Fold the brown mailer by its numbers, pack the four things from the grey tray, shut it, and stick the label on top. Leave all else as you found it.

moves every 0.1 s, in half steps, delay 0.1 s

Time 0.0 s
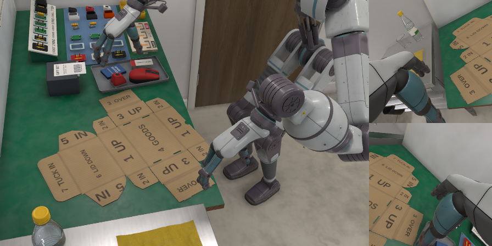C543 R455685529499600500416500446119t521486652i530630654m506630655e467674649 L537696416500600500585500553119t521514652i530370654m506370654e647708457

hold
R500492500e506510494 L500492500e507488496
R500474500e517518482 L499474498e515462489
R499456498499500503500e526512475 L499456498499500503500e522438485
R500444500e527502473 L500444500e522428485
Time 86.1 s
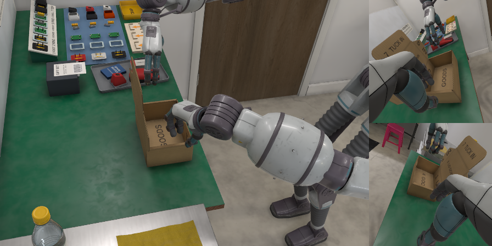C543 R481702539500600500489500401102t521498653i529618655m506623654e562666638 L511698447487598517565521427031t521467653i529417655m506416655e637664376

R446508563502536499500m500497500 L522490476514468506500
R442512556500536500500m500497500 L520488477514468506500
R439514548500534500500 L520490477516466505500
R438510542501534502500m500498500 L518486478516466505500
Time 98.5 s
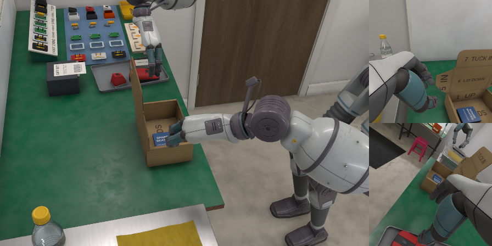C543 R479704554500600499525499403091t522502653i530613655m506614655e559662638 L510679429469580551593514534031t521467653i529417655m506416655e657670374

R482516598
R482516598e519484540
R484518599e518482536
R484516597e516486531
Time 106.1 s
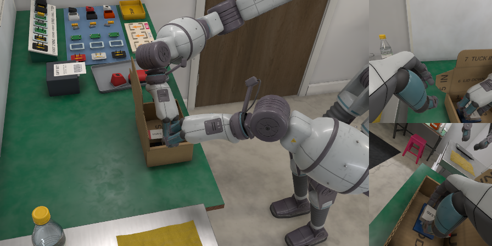C543 R497723474500600500525500403037t521528653i530586654m506584654e550676589 L510679429469581551593514534031t521467653i529417655m506416655e657670374

R500506500
hold
hold
Rt500509499i500497500m501494499
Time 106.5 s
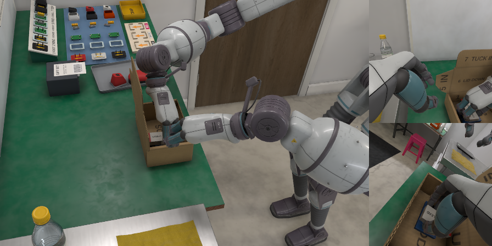C543 R497724474500600500525500403037t521528653i530586654m506584654e550677589 L510679429469581551593514534031t521468653i529417655m506416655e657670374

Rt500503500i500499500m500498500
Rt500499500i500501500m500501500
hold
Ri500501500
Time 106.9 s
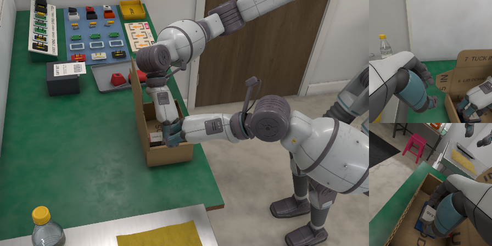C543 R497724474500600500525500403040t521526653i530587654m506585655e550677589 L510679429469581551593514534031t521468653i529417655m506416655e657670374

Rt500499500i500501500m500501500
Rt500497500i500503500m500503500
Rt500493499i500507500m500509499
Rt500491500i500511501m500513500
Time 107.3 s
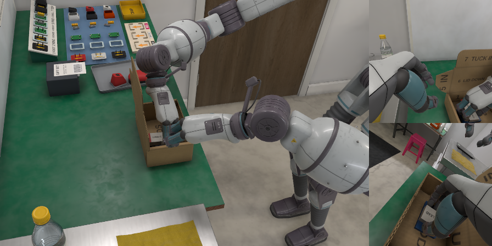C543 R497724474500600500525500403047t521523653i530591654m506589655e550677589 L510679429469581551593514534031t521467653i529417655m506416655e657670374

Rt501494500m500510500
Rt501498500i500504500
hold
R500494500
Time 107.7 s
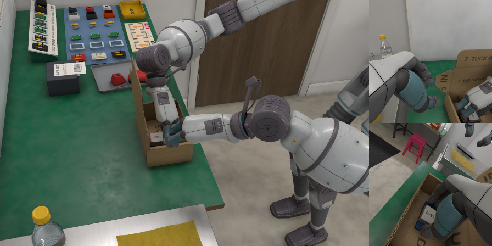C543 R497724474500600500525500403061t521518653i530598654m505599655e550677589 L510679429469581551593514534031t521468653i529417655m506416655e657670374

R500468500
R500436500
R500408500
R500400506
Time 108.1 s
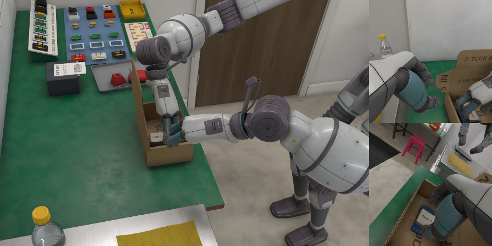C543 R497711474500600500525500403061t522518653i530598654m505599655e547673590 L510679429469580551593514534031t521467653i529417655m506416655e657670374

R490424543
R479458582e497476564
R473490603
R472500607
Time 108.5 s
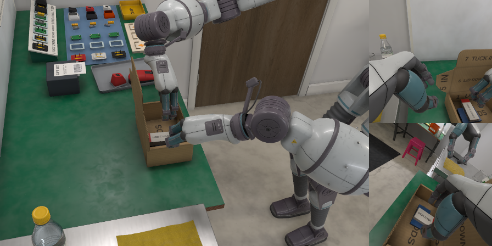C543 R493700491500600500525500403061t522518653i530598654m506599655e546667601 L510679429469580551593514534031t521467653i529417655m506416655e657670374

R476508604
R476504599
R476502599502502499500
R477502601
